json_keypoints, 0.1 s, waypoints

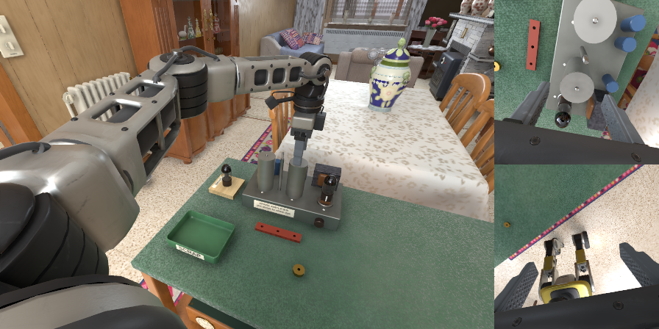R 370 -162 1257, 0 0 -100, 0 -100 0, 110. L 568 337 972, 0 0 -100, 91 42 -1, 70. Base. Head 45 35. Camera 102 63 1301, 57 58 -57, 71 -70 0
{"right": {"points": [369.7, -161.5, 1377.0, 369.7, -96.6, 1257.0, 369.8, -226.6, 1257.0]}, "left": {"points": [568.2, 337.4, 1092.1, 608.4, 356.1, 971.9, 526.8, 318.0, 972.3]}, "base": [0.0, 0.0, 0.000], "head": [0.793, 0.612]}

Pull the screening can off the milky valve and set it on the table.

{"right": {"points": [369.2, -162.2, 1377.1, 369.3, -97.2, 1257.1, 369.3, -227.2, 1257.2]}, "left": {"points": [568.7, 337.6, 1049.3, 609.5, 356.2, 929.2, 527.9, 318.2, 929.3]}, "base": [0.4, -0.2, 0.000], "head": [0.785, 0.608]}
